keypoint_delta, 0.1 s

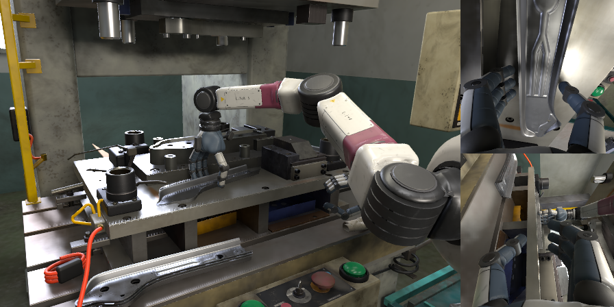R 280 375 907, -100 0 7, 0 -100 0, 35, tips 0 -27 145, 23 26 146, 0 26 146, -23 26 146. L -54 358 998, 0 100 0, 69 0 -72, 74, tips 0 47 145, 23 -45 147, 0 -45 147, -23 -45 147. Camera 380, 0 27 96, 100 -1 0

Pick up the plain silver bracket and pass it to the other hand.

R500500500500504500500495500t500500500i500500500m500500500r500500500 L500506500503500497497500503t500500500i500499500m500500500r500500500
